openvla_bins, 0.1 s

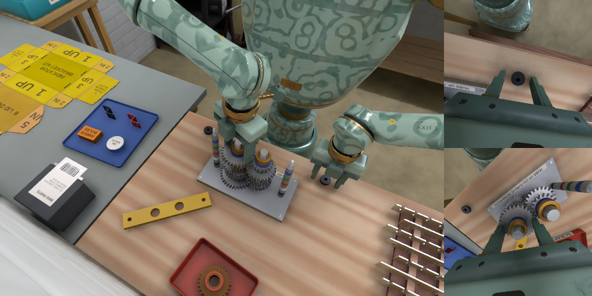R 37 1 601, 2 58 81, 63 62 -46, 57. L 273 81 686, 2 58 81, 88 38 -30, 51. Base. Camera 625, -2 -59 -81

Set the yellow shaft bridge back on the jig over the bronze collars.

128 126 126 128 128 128 132 128 128 128 128 128 128 118 128 128 128
